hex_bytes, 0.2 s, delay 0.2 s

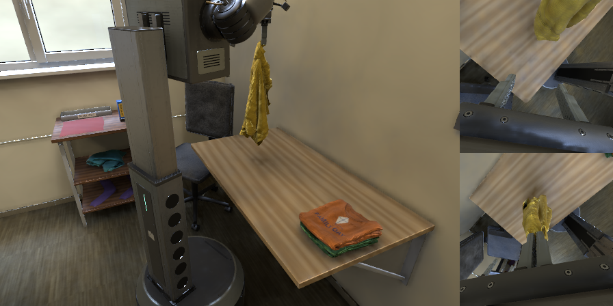R 144 140 1318, 0 100 0, -8 0 -100, 4. L -37 320 1530, 19 90 -38, -55 -23 -81, 70. Base. Camera 723, -1 45 89, 100 1 0

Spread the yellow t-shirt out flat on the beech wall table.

7FA8107F6801802653F317ED7C083A78F8C38AC5CA800800800
